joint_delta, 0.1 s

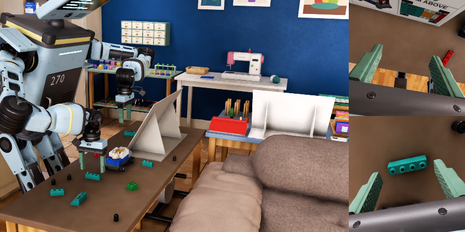R joints 75 48 -89 119 57 -80 -19, 357 -202 49, 1 0 -100, -100 -3 -1, 77. L joints 101 42 -101 131 74 -82 -89, 332 147 158, 0 0 -100, 0 -100 0, 70. Torso joints 465. Base. Camera 1056 -1364 655, -29 92 -28, 95 31 4

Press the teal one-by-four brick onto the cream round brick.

R483488493476482517497500 B500500500
